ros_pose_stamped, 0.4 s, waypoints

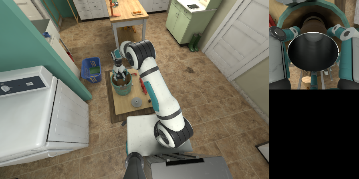R 629 275 273, -1 0 -100, 84 55 -1, 103, tips 0 -62 147, 56 -18 146, 34 46 146, -35 47 147, -58 -19 147. Base. Camera 11 184 1039, 50 -4 -86, -8 -100 0
pose: {position: {x: 0.6288, y: 0.2755, z: 0.2732}, orientation: {x: -0.475, y: -0.880, z: 0.001, w: 0.003}}
gripper: {position: 0.1029}
thumb: {thumb_x: 0.0000, thumb_y: -0.0623, thumb_z: 0.1469}
index: {index_x: 0.0560, index_y: -0.0184, index_z: 0.1464}
middle: {middle_x: 0.0337, middle_y: 0.0464, middle_z: 0.1464}
ring: {ring_x: -0.0348, ring_y: 0.0473, ring_z: 0.1466}
little: {little_x: -0.0581, little_y: -0.0195, little_z: 0.1466}
base: {forward: 0.0000, left: 0.0000, turn_left: 0.000}

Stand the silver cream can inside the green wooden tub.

pose: {position: {x: 0.6282, y: 0.2752, z: 0.2143}, orientation: {x: -0.475, y: -0.880, z: 0.000, w: 0.002}}
gripper: {position: 0.0880}
thumb: {thumb_x: 0.0000, thumb_y: -0.0543, thumb_z: 0.1468}
index: {index_x: 0.0400, index_y: -0.0118, index_z: 0.1444}
middle: {middle_x: 0.0230, middle_y: 0.0341, middle_z: 0.1444}
ring: {ring_x: -0.0256, ring_y: 0.0344, ring_z: 0.1447}
little: {little_x: -0.0415, little_y: -0.0134, little_z: 0.1453}
